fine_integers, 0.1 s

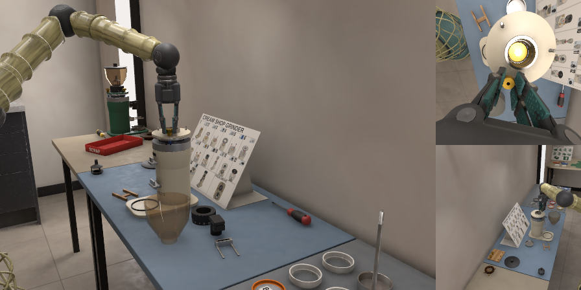R 489 -593 301, 0 0 -100, 59 -81 0, 21. Base. Camera -568 -1347 594, 85 46 -27, 47 -88 -1
48902,-59277,30055,-29858,-9723,11,2085,0,0,0

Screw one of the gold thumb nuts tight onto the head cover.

48851,-59197,30015,-31286,-2620,8,0,18,1,1
